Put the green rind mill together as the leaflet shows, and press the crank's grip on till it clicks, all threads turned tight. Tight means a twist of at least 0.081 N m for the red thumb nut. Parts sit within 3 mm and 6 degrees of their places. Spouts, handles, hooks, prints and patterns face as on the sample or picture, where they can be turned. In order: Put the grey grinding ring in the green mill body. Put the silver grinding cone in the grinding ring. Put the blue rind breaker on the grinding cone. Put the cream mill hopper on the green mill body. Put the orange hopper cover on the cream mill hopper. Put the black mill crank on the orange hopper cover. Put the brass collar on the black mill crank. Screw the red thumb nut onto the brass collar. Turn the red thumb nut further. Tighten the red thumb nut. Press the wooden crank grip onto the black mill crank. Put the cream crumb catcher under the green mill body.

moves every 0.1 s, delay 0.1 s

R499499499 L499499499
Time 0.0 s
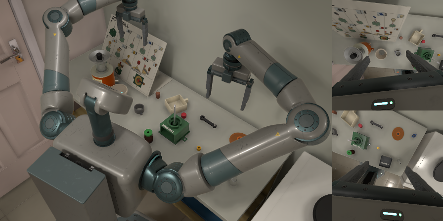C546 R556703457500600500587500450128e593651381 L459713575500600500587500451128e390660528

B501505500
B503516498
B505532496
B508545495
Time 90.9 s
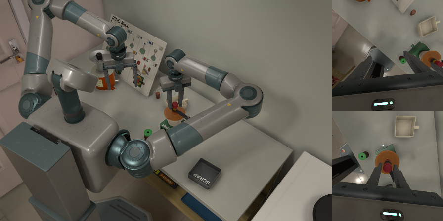C546 R510753500500600500591500541039e571688441 L449737516500600500599500514111e373650547

hold
hold
hold
R499499500500500500486
hold
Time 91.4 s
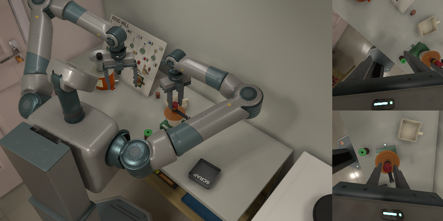C546 R510754500500600500589500545039e571688441 L449737516499600500599500514111e373650547

hold
R499499500500500499497
R499499500501507499500
R499499500501529500500
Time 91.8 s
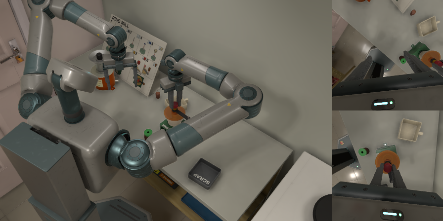C546 R510753500500600500589500545027e571688442 L449737516499600501599500514111e373650547

R499499500501551500500e498491499
R500499500500565500500
R500499500501569500500
R500499500501570500500e497487498
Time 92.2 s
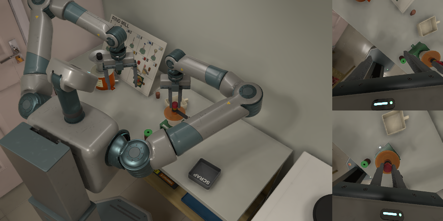C546 R510754500500600500599500486027e570685441 L449737516500600501599500514111e373650547

R500499500501570500500
R500499500501571500500
R500499500501571500500e496487498
R500499499501570500500
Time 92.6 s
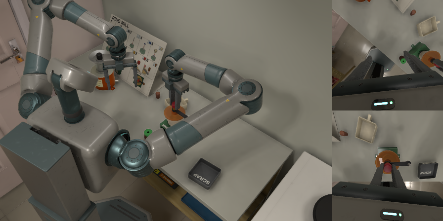C546 R510754500500600500553500415027e569681440 L449737516499600500599500514111e373650547

R500499499501570500500e495485498
R500499499501570500500
R500499499501570500500e495485498
R500499499501570500500
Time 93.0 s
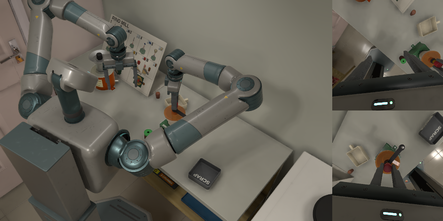C546 R510754501500600500459500409027e567675439 L449737516500600500599500514111e373650547

R500499499500570499500e494484499
R500499499500570500500
R500499499501570499500e493483499
R500499498501570499500
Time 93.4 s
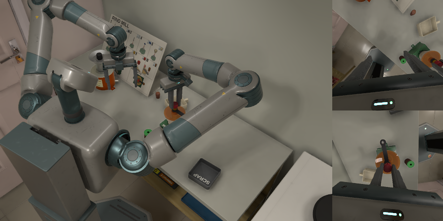C546 R510754501500600500408500462027e566671439 L449737516499600500599500514111e373650547

R500499498500570499500e491482500
R500499498500571500500
R500499499501572499500e489480500
R500500500501572500500
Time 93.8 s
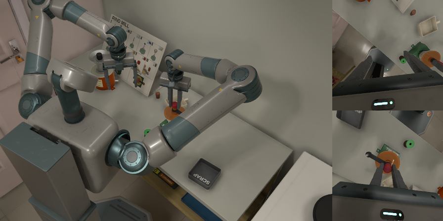C546 R510754500500600500416500554028e562663438 L449737516499600500599500514111e373650547

R500500500501572500500e488479500
R501500500500572500500
R500499499500572500505
R500499499500572500500e484478501
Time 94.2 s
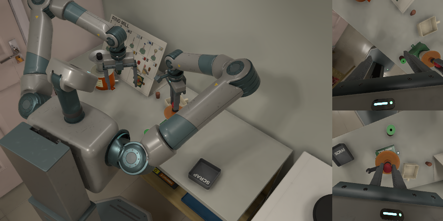C546 R510754501500600500486500599028e558656438 L449737516500600500599500514111e373650547

R500499499501565500500
R501499499500544499500
R501499499500522500507
R500499499501508500505
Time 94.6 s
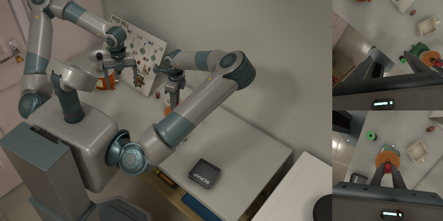C546 R510754501501600500542500591028e554650438 L449737516500600500599500514111e373650547

hold
hold
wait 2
R500499499500501500512
hold
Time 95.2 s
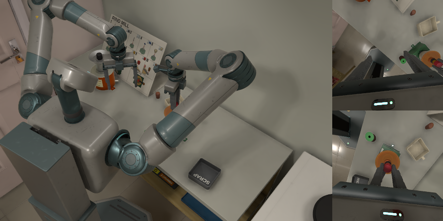C546 R510754501500600500544500590033e554650438 L449737516500600500599500514111e373650547

hold
hold
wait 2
R499488500
R498478501
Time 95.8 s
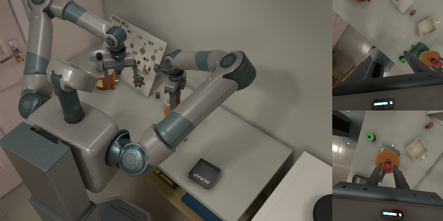C546 R510754501500600500544500590039e554650437 L449737516500600500599500514111e373650547

R497470506501496500500
R494471512500490500513
R491479522500476500500
R488488532500463500500
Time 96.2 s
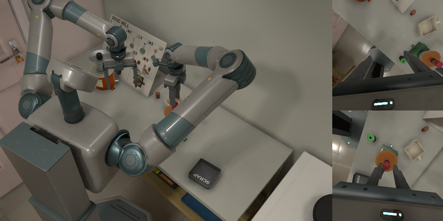C546 R509744503500600501537499593052e552648437 L449737516499600501599500514111e373650547

R485499540500454500500
R484506544500451500500e490523544
R483513544500449500500
R484518544501449500500
